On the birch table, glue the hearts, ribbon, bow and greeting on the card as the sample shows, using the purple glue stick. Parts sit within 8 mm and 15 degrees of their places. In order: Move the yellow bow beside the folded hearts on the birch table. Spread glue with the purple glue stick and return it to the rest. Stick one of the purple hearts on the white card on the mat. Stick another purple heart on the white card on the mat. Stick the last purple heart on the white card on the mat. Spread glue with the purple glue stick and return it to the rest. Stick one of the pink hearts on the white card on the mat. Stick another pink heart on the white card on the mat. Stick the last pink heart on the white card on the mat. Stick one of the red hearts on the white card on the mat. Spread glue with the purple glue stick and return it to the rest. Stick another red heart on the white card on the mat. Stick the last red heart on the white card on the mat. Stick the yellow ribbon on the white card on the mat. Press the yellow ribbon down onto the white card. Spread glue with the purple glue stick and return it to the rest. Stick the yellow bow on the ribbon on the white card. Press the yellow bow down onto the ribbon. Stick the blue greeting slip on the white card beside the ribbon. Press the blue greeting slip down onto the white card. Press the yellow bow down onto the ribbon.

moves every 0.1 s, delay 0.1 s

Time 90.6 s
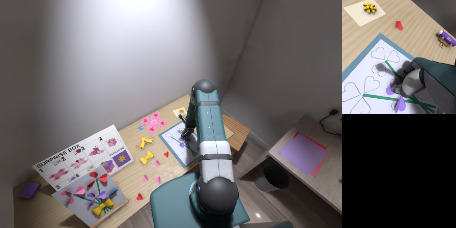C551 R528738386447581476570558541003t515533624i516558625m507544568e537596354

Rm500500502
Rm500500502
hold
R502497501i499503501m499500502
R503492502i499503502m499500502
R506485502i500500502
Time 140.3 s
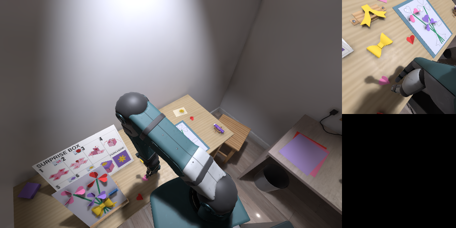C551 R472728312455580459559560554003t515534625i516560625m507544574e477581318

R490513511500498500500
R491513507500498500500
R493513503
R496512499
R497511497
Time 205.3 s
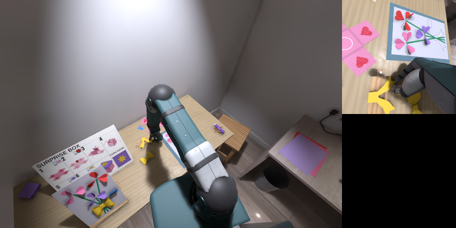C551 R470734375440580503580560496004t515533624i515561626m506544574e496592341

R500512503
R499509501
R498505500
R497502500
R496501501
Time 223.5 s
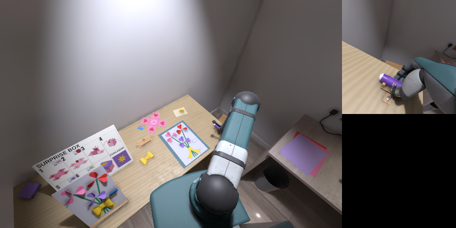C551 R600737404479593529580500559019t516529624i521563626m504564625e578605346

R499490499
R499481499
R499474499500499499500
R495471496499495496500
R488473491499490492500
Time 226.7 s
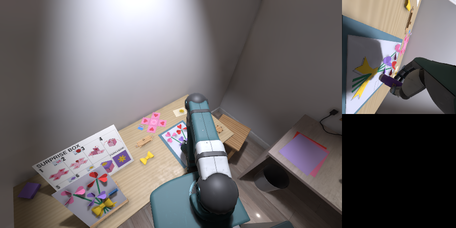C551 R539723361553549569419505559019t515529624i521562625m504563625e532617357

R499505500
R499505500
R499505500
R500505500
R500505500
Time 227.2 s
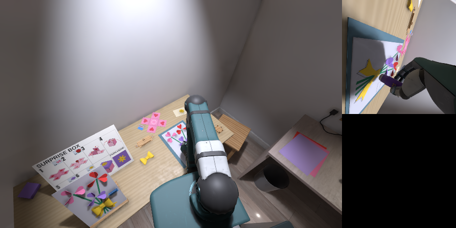C551 R539726361553549569419505558019t515529624i521562625m504563625e532619357

R500505501500500500500
R499504501
R499503500
R500503499
R500504499
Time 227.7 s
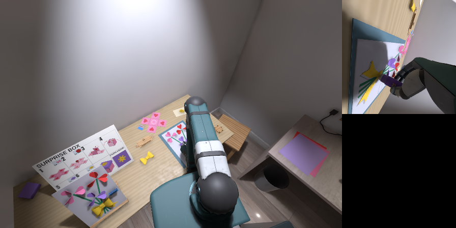C551 R539728361553549569419505558019t515529624i521562625m504563625e532621357

R500504500
R500503500
R500504500
R500505500
R500500500
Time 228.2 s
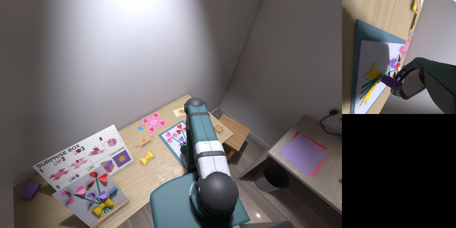C551 R539729361553549569419504558019t513529624i521562625m504564625e532623357

hold
hold
hold
hold
Rt504518494i499488496
hold
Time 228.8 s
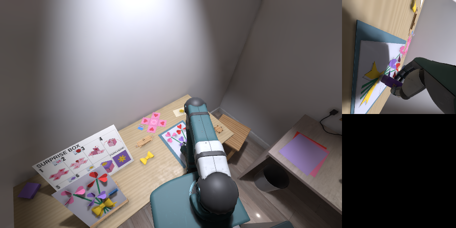C551 R539729361553549569419505558019t514529624i521562625m504564625e532623357

R500501500
R500503500
hold
R500501500
R500497500
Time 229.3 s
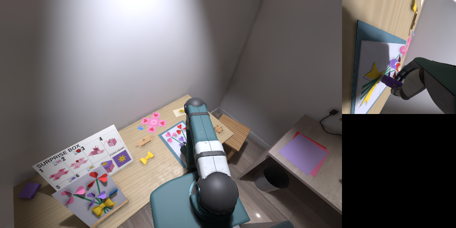C551 R539729361553549569419504558019t513529624i520562625m504564625e532623357

R501494501
R504495504500501500500
R507499505500502500500
R505504503
R502507501
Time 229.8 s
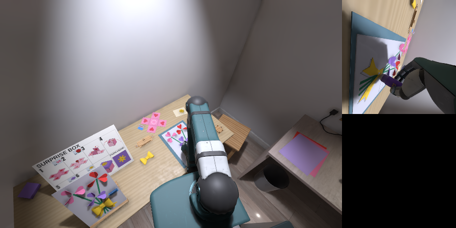C551 R541728363554549568420505560019t516529624i520562625m504563625e534621357

R500506500
R500502500
R500497500
R500494500
R498495503
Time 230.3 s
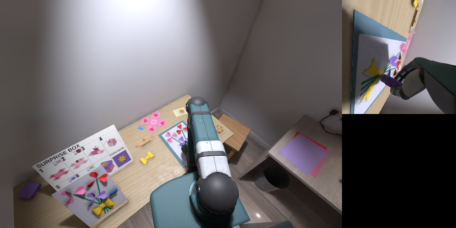C551 R541729363554549568420505560019t515529624i520562625m504563625e534622357

R496499506500499500500
R496504505
R498507502
R500506500
R500502499
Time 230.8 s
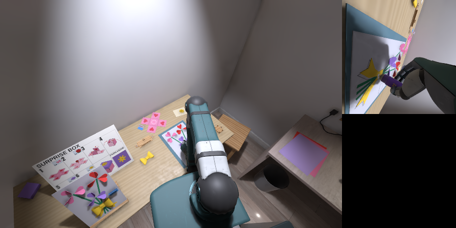C551 R539729365553549569419504559019t514529624i520562625m504563625e533621357

R500498500
R499494499
R496495497500498500500
R494498495
R495504496500498500500
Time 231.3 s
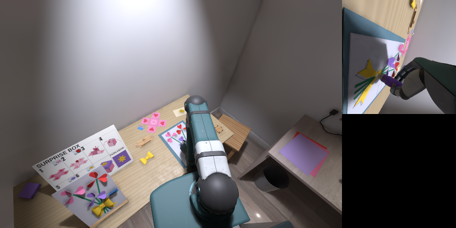C551 R538728364552549569419505558019t516529624i520562625m504563625e532620357

R498508498
R500506500
hold
R500498500
R501494499
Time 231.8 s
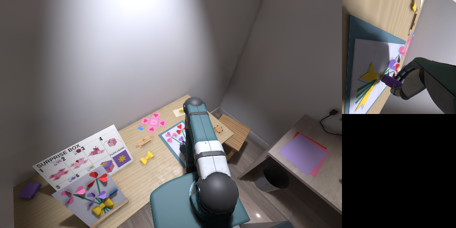C551 R537729363552549570418504557019t514529624i520562625m504563625e531622357

R504495499500501500500
R506498499500502500500
R505504500
R502508501
R500506500
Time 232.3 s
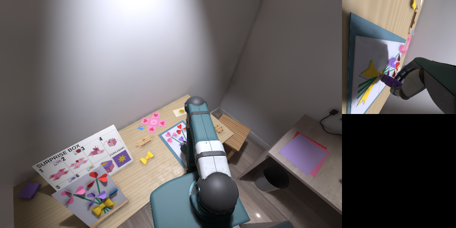C551 R539729363553549569419505559019t515529624i520562625m504563625e532621357

R500502499
R500497499
R500492500
R500489501
R502488504
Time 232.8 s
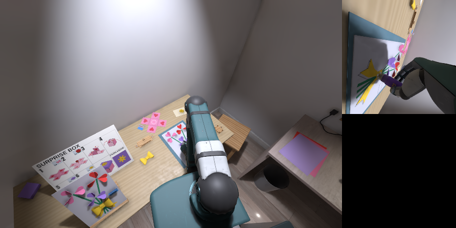C551 R539727363553549569419505559019t516529624i520562625m504563625e532621356

R507490515500502498500
R513493527500503497500
R517498535499504497500
R517503534499504498500
R511509523
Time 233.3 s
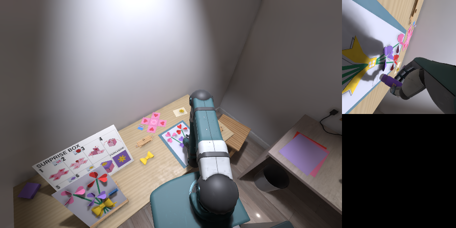C551 R545724375558548566422508562019t516529624i520562625m504563625e537611357

R505514509500501499500
R501514502
R500510500
R499506499
R499502499
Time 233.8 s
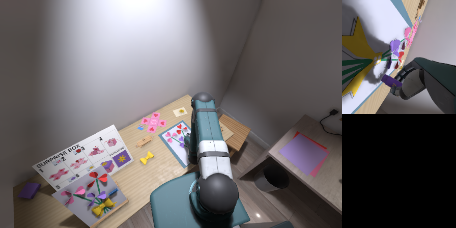C551 R547730379559547566423509563019t515529624i520562625m504563625e539615357

R500498500
R501494501
R504494503500501500500
R505498504500502500500
R504505503t501518495
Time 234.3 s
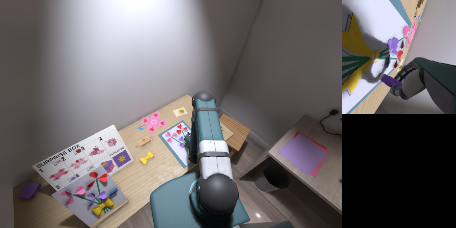C551 R548728379560547565423509564019t516529624i520562625m504563625e540613357

R502508501
hold
hold
R500498499
R500494500
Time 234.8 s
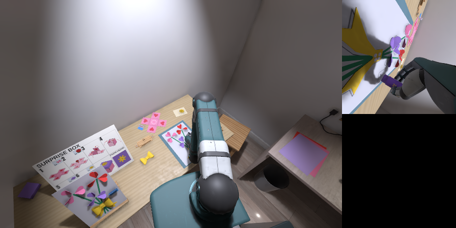C551 R549730380560547565424509564019t514529624i520562625m504563625e541615357

hold
hold
hold
hold
R503499502500501500500
R506500504
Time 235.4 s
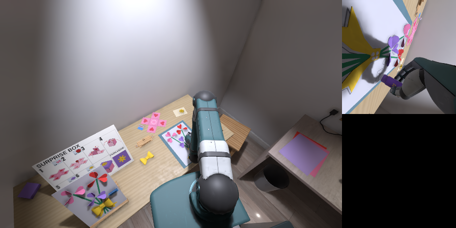C551 R549728380560547564424509564019t515529624i520562625m504563625e541613357

R505504504500501500500
R502508502
R500506500
R500502499
R500498499
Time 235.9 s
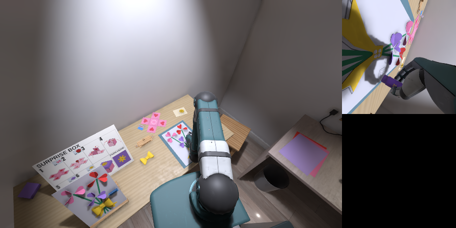C551 R550730381561547564425509565019t513529624i520562625m504563625e542614357

R501494500
R503494503500501500500
R506498504
R505504503500501500500
R502507501
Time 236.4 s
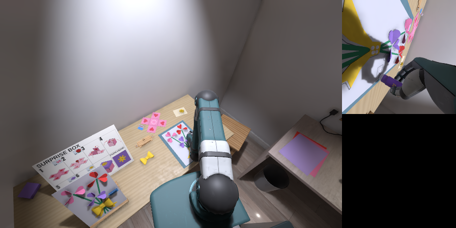C551 R552728382562547563426509566019t515529624i520562625m504563625e543612357

R500506500
Rt503519494i500489497
hold
hold
R500501500
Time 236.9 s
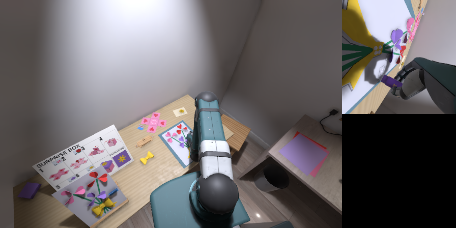C551 R552730383562547563426509566019t513529624i520562626m504563625e543614357

R500498500
R501493500
R502487500500501501500
R506482503499505506500
R512482506498510513500
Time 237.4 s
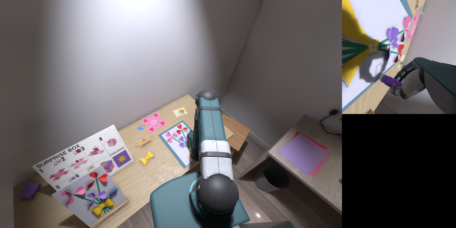C551 R552726382562548562427508567019t515529624i521562626m504563625e543611356

R522487511497517521500
R530493514497523528500
R534495516498527532500
R536496516499529533500
R537497516500530533500
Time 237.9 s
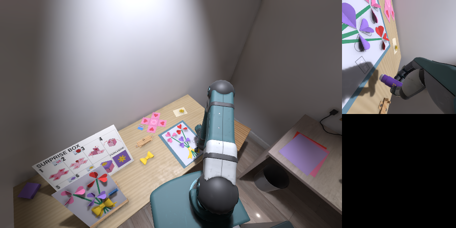C551 R565722388552577537459485590019t515529624i521562626m504563625e553597353

R537497516500531532500
R538497516501531531500
R538498514503532530500
R538498513504532530500
R538499513504533529500
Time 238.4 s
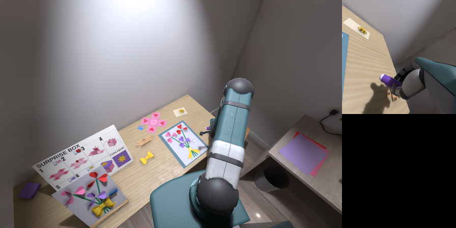C551 R583722396515597519525477594019t515529624i521562626m504563625e566590347

R538500513504532528500
R537502512504531526500
R530507509504526521500
R522514506503520515500
R513522503502511508500
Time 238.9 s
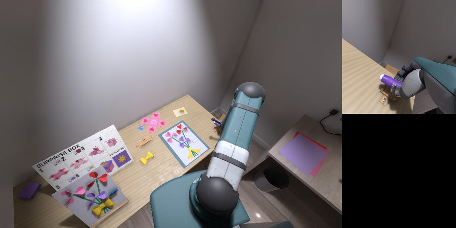C551 R598724403482595527576496565019t515529624i521562626m504563625e575592344

R507526500501505503500
R503523499
R501517499t503518495i500488496
R500512499
R500507499
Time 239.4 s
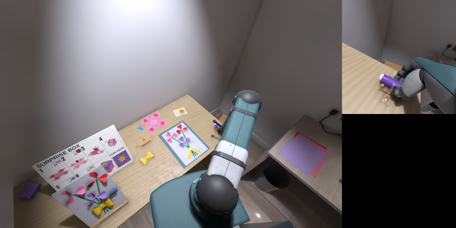C551 R601735403479593529580499559019t515529624i521562626m504563625e578602345

R500504499t503515495i499489496m500495498
Rt503517495i499488496m500494498
R500500499
Rt503518494
Rt502514496i500490497m500495498
Rt501505499i500497499m500498499
Rt500499500i500501500m500501500
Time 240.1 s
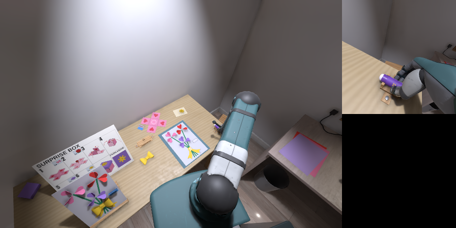C551 R601736403479593529580499560019t515529624i521563626m504564626e578604346

Rt500497500i499503500m500503500
Rt500495500i500505500m500505500
Rt500488500i500513499m500511499
Rt500492500i500511499m500512499
Ri500506499
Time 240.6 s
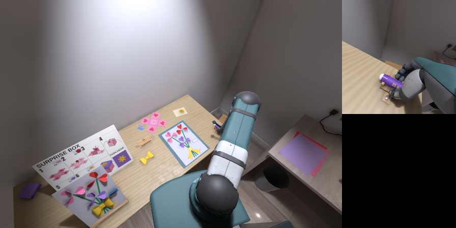C551 R601736403479593529580499560037t515521624i521572626m504573625e578604346

Ri500501500m500502500
Rm500498500
hold
Ri500499500
R500499500
R500497500
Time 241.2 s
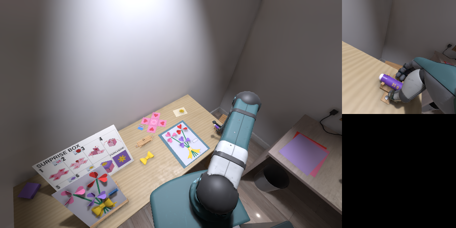C551 R601736403479593529580499560043t515518624i521576625m504576625e578604346

R500495500
R500489500
R500483500
R500476500
R500472500
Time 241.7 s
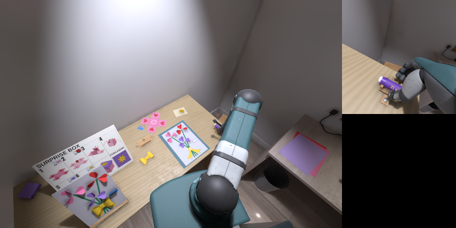C551 R601732403480593529580499560042t515518624i521575625m504576625e578600345

R500474500
R499481500
R499490500
hold
hold
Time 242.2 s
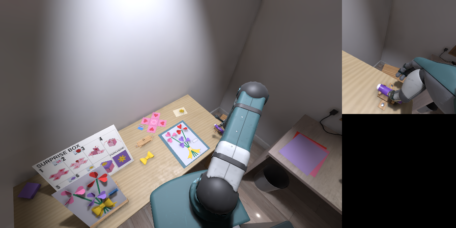C551 R601721403480593529580499560042t515518624i521575625m504576625e577590342

hold
Ri500502501m500499500
Rt500493502i499509502m500490496
Rt500482501i497519501m501473478
Rt500475499i495525498m502472462
Rt500477497i495521496m502481459
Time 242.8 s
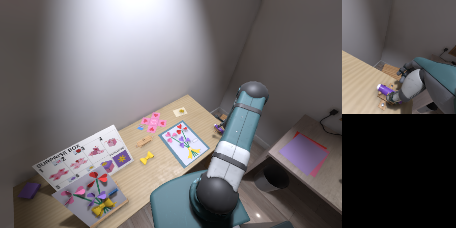C551 R601721403479593529580499560051t515507626i519589627m505556611e577590342

Ri497512497m501493476
Rm500498487
Rm500499494
hold
hold
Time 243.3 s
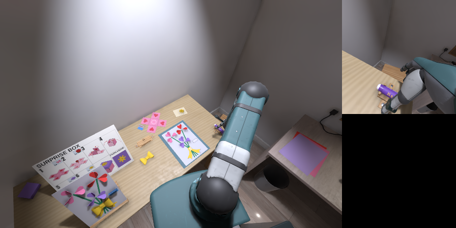C551 R601721403479593529580499560071t515488623i515606624m506543575e577590342

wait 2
R496500499500499499500t500513502i500493502
R489500496499497499500t500518502i500488502
R474501490498493498500t500516501i500485501
R459501485498489497500t500511500i500488500
R446501480497486496500t500511500i500489500
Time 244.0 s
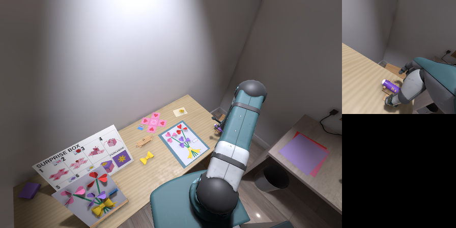C551 R593721400480594526576498565047t515505625i515591626m506543574e574589343

R439501477497484496500t500514500i500488500
R436502476497482495500t500513500i500488500
R435502477497481495500t500510500i500489500
R435502477497480495500t500501500i499495500
R434502477497479495500t500503499i500494499m500500499
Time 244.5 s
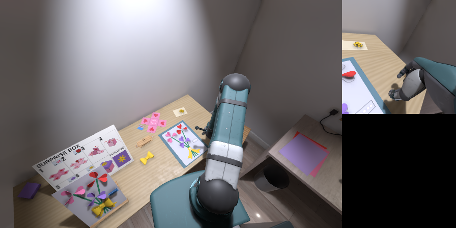C551 R563722387482597515552496585022t515522625i515574626m506543574e561585347

R433502476497478495500t500503500i500495500m500501500
R433502476497477495500i500495500
R433502476498476495500t500503500i500497500
R433502476499475495500t501511498i501489498m500500498
R433502475499474495500t500501500i500499500m500499500
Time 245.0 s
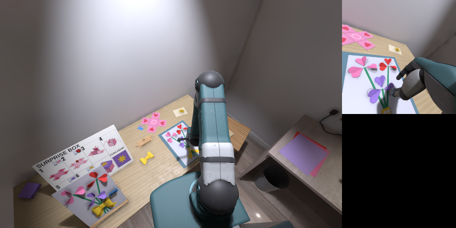C551 R530723374488599505513496599016t515525624i515568625m506544574e539584349

R432502475499474495500m500500501
R432502475499473495500i499505501
R432502474500473495500
R432501474501473495500
R433502474501473495500
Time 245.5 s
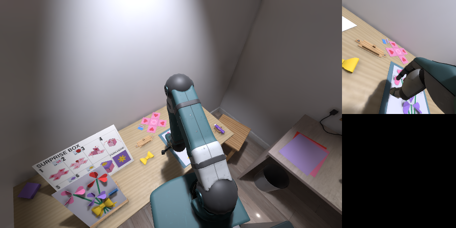C551 R498724361497600501465498594015t515526625i515568625m506544575e512584345

R434502474501474496500
R439502475501476496500
R451501480501481497500
R466500486501488498500
R481500493500494500500
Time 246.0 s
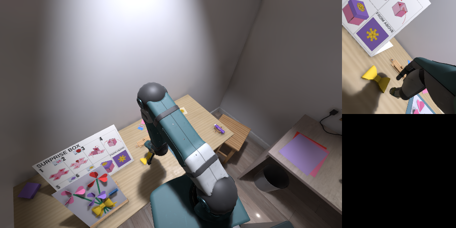C551 R471725349505600504431501572015t515526625i515568625m506544575e490584332

R492500497
hold
hold
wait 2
R499501499
R498504499500499500500
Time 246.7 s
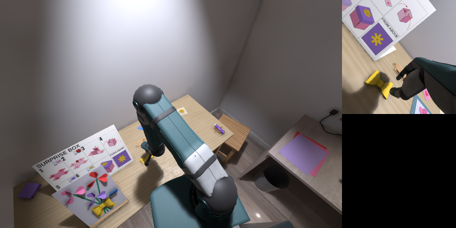C551 R467725348504600504428500570015t515526625i515568625m506544575e487584330

R496510497
R495515496500498500500
R494519495500498500500
R493521495500498501500
R494520495
